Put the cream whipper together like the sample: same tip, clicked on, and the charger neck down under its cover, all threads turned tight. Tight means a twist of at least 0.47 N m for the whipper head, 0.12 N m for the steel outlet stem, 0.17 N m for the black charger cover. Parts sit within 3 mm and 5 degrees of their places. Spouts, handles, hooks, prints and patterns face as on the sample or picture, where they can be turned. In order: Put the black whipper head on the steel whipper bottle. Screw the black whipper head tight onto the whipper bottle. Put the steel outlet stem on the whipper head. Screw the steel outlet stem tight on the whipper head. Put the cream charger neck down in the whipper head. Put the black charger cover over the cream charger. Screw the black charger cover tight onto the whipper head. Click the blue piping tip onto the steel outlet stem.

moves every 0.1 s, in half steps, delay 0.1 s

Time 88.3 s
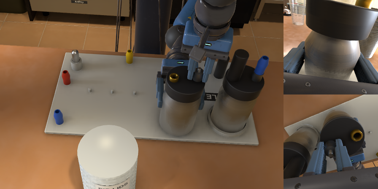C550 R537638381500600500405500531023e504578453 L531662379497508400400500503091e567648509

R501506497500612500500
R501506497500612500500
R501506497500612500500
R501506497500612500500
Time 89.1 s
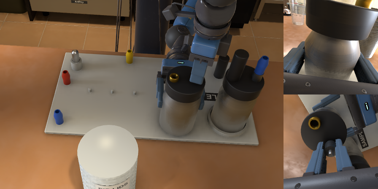C550 R537638381500600500542500591023e504578453 L531662378497509400400500503091e567649509

R501506497500610500500
R501506497500612500500
R501506497500612500500
R500506496500612500500
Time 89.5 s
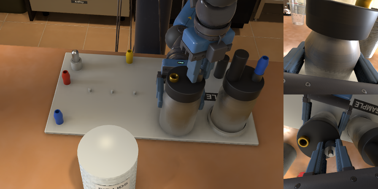C550 R537638381499600500595501530023e504577453 L531662378497509400400500503091e567649509

R500506496499612498500
R501506497499612498500
R500506496500612500500
R500504496500610500500
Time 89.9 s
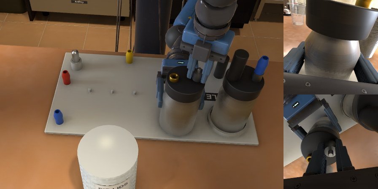C550 R537638381500600500586500449023e504578453 L531662379496508400400500504091e567649509

R501504497500612500500
R499504498500612500500
R499504498500612500500
R499502498500612500500
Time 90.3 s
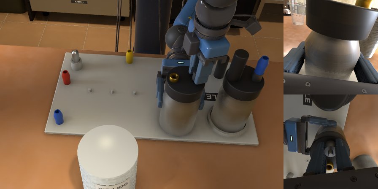C550 R537638381500600501520501402023e504577453 L531662379497509400400500503091e567649509

R499502498500612500500
R501502497500610500500
R501502497500602500500
R499502498500564500500
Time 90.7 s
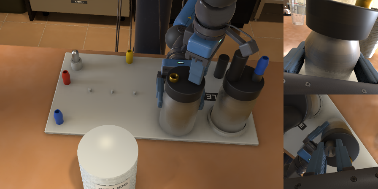C550 R537638381500600500440500420023e504578453 L531662379497509400400500503091e567649509

R499502498500522500500
hold
hold
R501502497500500500511
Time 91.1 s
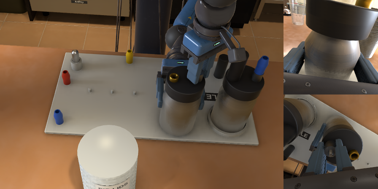C550 R537638381500600500420500440023e504579453 L531662379497509400400500503091e567649509

hold
hold
hold
R500498500500474500500
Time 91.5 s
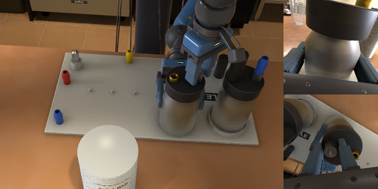C550 R537638381500600500420500440034e504578453 L531662379497509400400500503091e567649509

R500496500500426500500
R500498500500392500500
R499498498500382500500
R499500498500382500500
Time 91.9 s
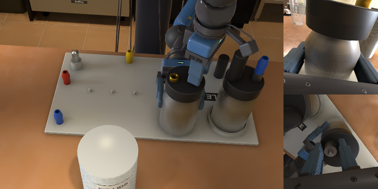C550 R537638381500600500457500410034e504578453 L531662379497509400400500503091e567649509

R500500500500382500500
R500500500500382500500
R500500500500382500500
R499500498500382500500
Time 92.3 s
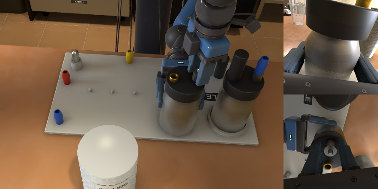C550 R537638381500600500543500410034e504579453 L531662378497508400400500503091e567649509

R500500500500382500500
R500500500500382500500
R500502500500382500500
R501500497500382500500
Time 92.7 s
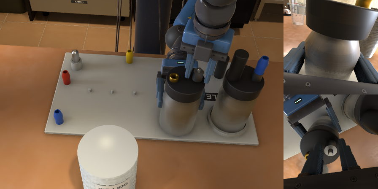C550 R537638381500600500598500478034e503580454 L531662378497508400400500503091e567649509

R501500497500382500500
R500498500500382500500
R498500501500382500500
R500500500500382500500
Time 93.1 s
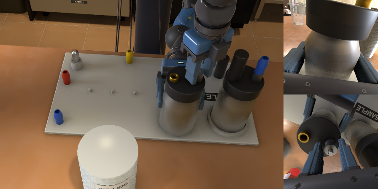C550 R537638381500600500578500562034e504579453 L531662378497509400400500503091e567649509

R499500498500382500500
R501500497500380500500
R500500500500382500500
R500500500500382500500
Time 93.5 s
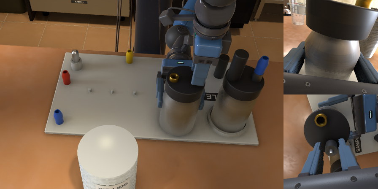C550 R537638381500600500500500600034e504578453 L531662378497509400400500503091e567649509

R500502500498382501500
R499500498498382501500
R500502500500382500500
R501498497500382500467
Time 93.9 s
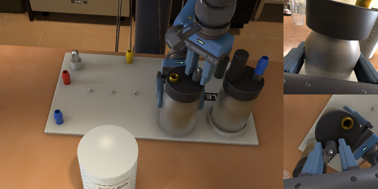C550 R537638381500600500422500562034e504579454 L531662378497509400400500503091e567649509

R500500500500382500500
R500500500500408500500
R500502500500456500500
R501500497500516500500
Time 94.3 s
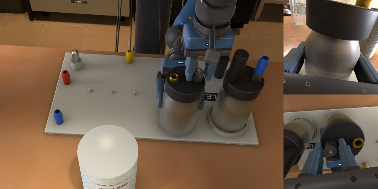C550 R537638381500600500401500485033e504579454 L531662378497509400400500503091e567649509

R501500497500574500500
R501500497500606500500
R501500497500618500500
R501500497500618500500
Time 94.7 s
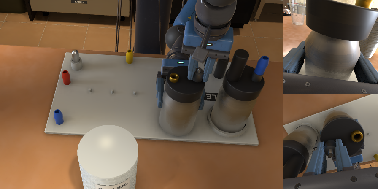C550 R537638381500600500404500527023e504578453 L531662378497508400400500503091e567649509

R499500498500618500500
R499500498500620500500
R501500497500620500500
R501500497500618500500
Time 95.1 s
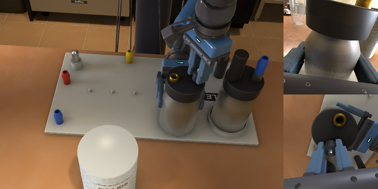C550 R537638381500600500461500592023e504578453 L531662378497509400400500503091e567649509

R501500497500618500500
R501500497500618500500
R501500497500620500500
R501500497500620500500
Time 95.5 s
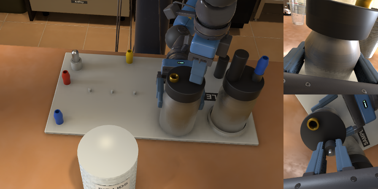C550 R537638381500600500547500588023e504577453 L531662378497509400400500503091e567649509

R499500498500618500500
R499500498499618498500
R501500497500618500500
R501500497500620500500
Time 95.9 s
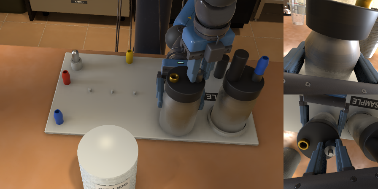C550 R537638381500600500598500518023e503579454 L531662378497509400400500503091e567649509

R501500497500618500500
R499500498500618500500
R499500498500618500500
R499500498500618500500
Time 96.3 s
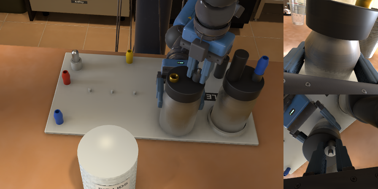C550 R537638381500600500575500434023e504578453 L531662378497508400400500503091e567649509

R499500498500618500500
R499500498500618500500
R499500498500618500500
R499500498500618500500
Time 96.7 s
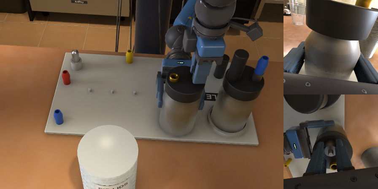C550 R537638381500600500496500400023e503579454 L531662378497508400400500503091e567649509

R499500498500618500500
R499500498500594500511
R499500498500548500500
R501500497500514500500
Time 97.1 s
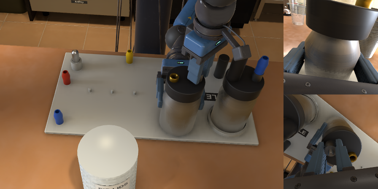C550 R537638381500600500424500435023e503580454 L531662378497508400400500503091e567649509

hold
R500500500
hold
hold
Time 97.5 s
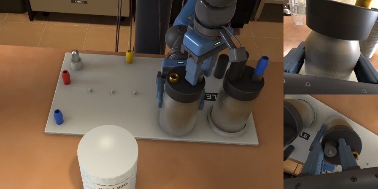C550 R537638381500600500420500440034e504579454 L531662378497508400400500503091e567649509

hold
hold
R500500500500452500500
R500500500500402500500
R502502499500384500500
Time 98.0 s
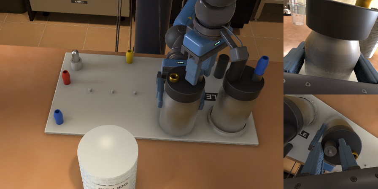C550 R537638381500600500430500429034e503580454 L531662378497508400400500503091e567649509

R501500497500382500500
R499500498500380500500
R499500498500382500500
R500502500500382500500
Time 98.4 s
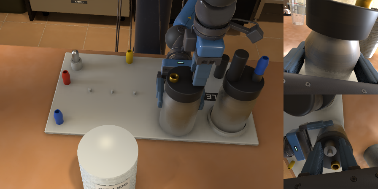C550 R537638381500600500511500401034e504579453 L531662378497508400400500503091e567649509

R500500500500382500500
R500500500500382500500
R500498500500382500500
R500500500500382500500
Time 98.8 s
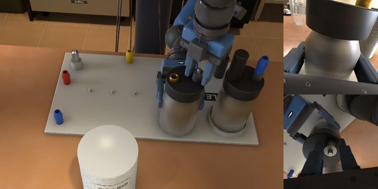C550 R537638381500600500585500447034e503579453 L531662378497508400400500503091e567649509

R500502500500382500500
R499500498500382500500
R499500498500382500500
R500500500500382500500
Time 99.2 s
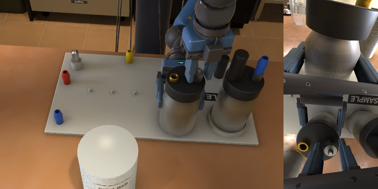C550 R537638381500600500594500533034e503578453 L531662378497508400400500503091e567649509

R500500500498382501500
R500500500498380501500
R500502500500380500500
R501500497500382500500
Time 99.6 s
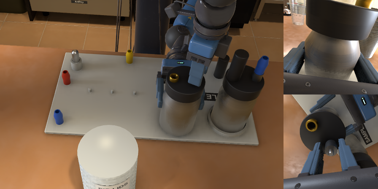C550 R537638381500600500533500594034e504580454 L531662378497508400400500503091e567649509

R499500498500382500500
R500500500500382500500
R500500500500382500500
R500500500500382500500
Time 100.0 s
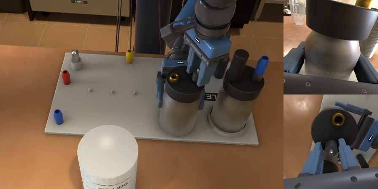C550 R537638381500600500446500584034e504579453 L531662378497508400400500503091e567649509

R500500500500382500467
R499500498500382500500
R499500498500390500500
R499500498500432500500
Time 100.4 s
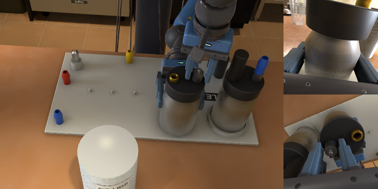C550 R537638381500600500401500511034e504578453 L531662378497508400400500503091e567649509

R502500499500484500500
R500500500500546500500
R500502500500594500500
R500502500500614500500
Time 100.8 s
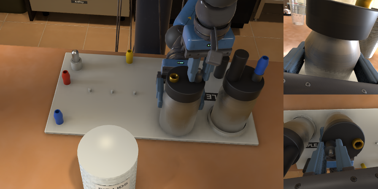C550 R537638381500600500400500496022e504578453 L531662378497509400400500503091e567649509

R500502500500618500500
R502502499500618500500
R502502499500618500500
R502502499500618500500
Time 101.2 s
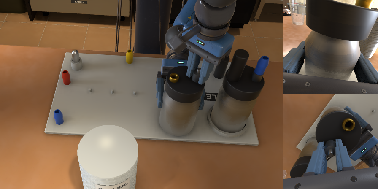C550 R537638381500600500433500574022e504578453 L531662378497509400400500503091e567649509

R502502499500618500500
R501502497500618500500
R501502497500618500500
R501502497500618500500
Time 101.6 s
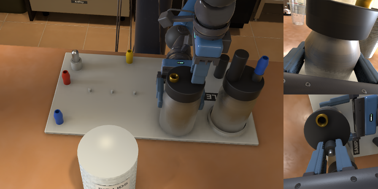C550 R537638381500600500516500599022e503579453 L531662378497509400400500503091e567649509

R501502497500616500500
R501502497500616500500
R501502497500618500500
R501502497500618500500
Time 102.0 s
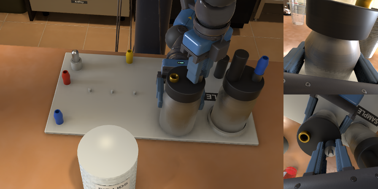C550 R537638381500600500587500550022e504579454 L531662378497509400400500503091e567649509

R500502496500618500500
R500502496500618500500
R500502496500618500500
R498502496500618500500
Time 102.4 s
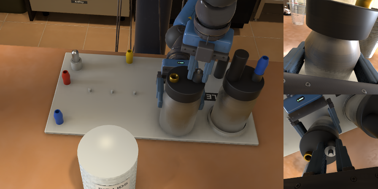C550 R537638381500600500593500463022e504578453 L531662378497509400400500503091e567648509

R498502496500618500500
R498502496500618500500
R498502496500618500500
R498502496500618500500
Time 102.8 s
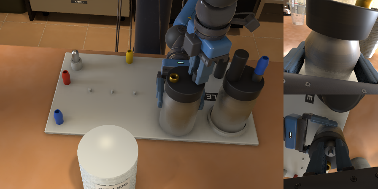C550 R537638381500600500529500404022e504578453 L531662378497509400400500504091e567649509

R499502498500618500500
R499502498500618500500
R499502498500610500511
R499502498500572500500
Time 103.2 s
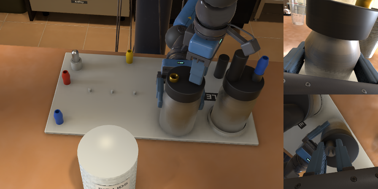C550 R537638381500600500444500417022e504578453 L531662378497508400400500503091e567649509

R499502498500528500500
R499502498500506500500
hold
hold
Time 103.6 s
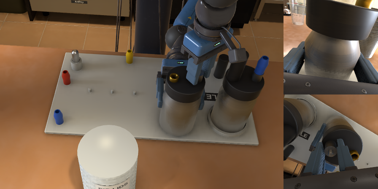C550 R537639381500600500420500440033e504578453 L531662378497509400400500503091e567649509

hold
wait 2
R500500500500454500500
R500500500500406500500
R500500500500390500500
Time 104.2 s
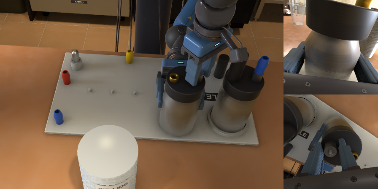C550 R537639381500600500429500429033e504578453 L531662378497508400400500503091e567649509

R500500500500390500500
R500500500500390500500
R499500498500390500500
R499500498500388500500
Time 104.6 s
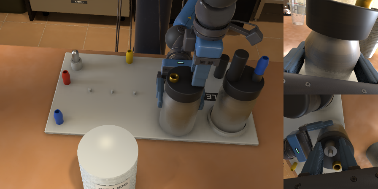C550 R537639381500600500505500400033e504580454 L531662378497508400400500503091e567649509

R500498500500388500500
R500500500500390500500
R502500499500390500500
R500500500500388500500
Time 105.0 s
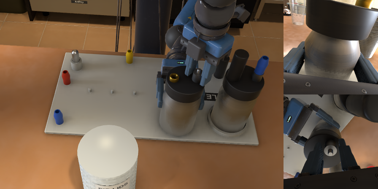C550 R537638381500600500578500437033e503580454 L531662378497508400400500503091e567649509

R500500500500388500500
R499502498500390500500
R499500498500390500500
R500500500500390500500
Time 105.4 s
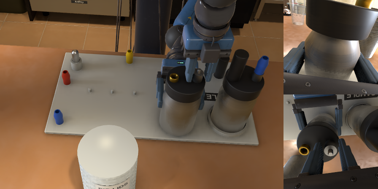C550 R537639381500600500599500517033e503580454 L531662378497508400400500503091e567649509

R500500500500388500500
R500500500500388500500
R499498498498390501500
R499500498498390501500
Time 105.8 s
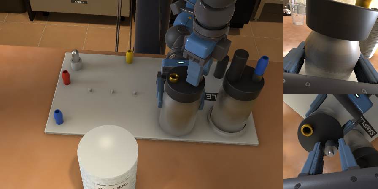C550 R537638381501600500553499585033e503579453 L531662378497508400400500503091e567649509

R502502499500390500467
R502500499500390500500
R500500500500396500500
R500502500500434500500
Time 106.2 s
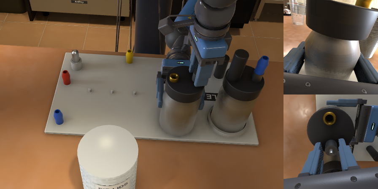C550 R537638381500600500473500596033e503579453 L531662378497508400400500503091e567649509

R499500498500484500500
R499500498500544500500
R500500500500590500500
R500500500500608500500
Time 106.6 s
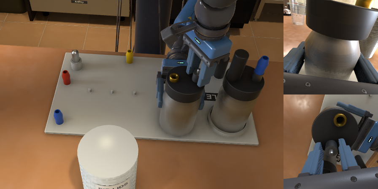C550 R537638381500600500459500591033e503579453 L531662378497508400400500503091e567649509

R501500497500610500500
R501500497500610500500
R501500497500610500500
R501500497500612500500
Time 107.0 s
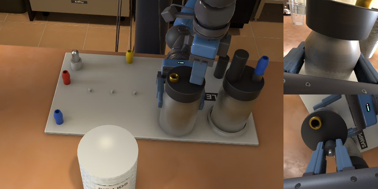C550 R537638381500600500539500592023e503579454 L531662378496508400400500504091e567649509

R500500500502612499500
R500500500502612499500
R500500500500612500500
R500502500500612500500
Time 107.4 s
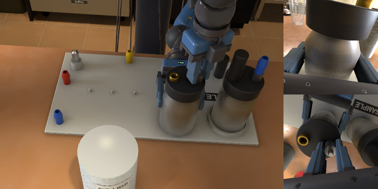C550 R537638381500600500594500533023e504578453 L531662379496508400400500504091e567649509

R500502500500612500500
R500502500502614499500
R499502498502614499500
R499500498500612500500
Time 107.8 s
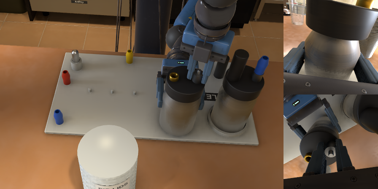C550 R538639381500600500588500452023e504579453 L531662379496508400400500504091e567649509

R497500499500612500500
R497500499500614500500
R497500499501614502500
R498502501501612502500
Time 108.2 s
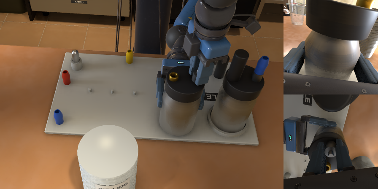C550 R538639381501600500523500403024e503579453 L531662379496508400400500504091e567649509

R498500501500612500500
R498500501502612499500
R500502500502604499500
R501500502500566500500
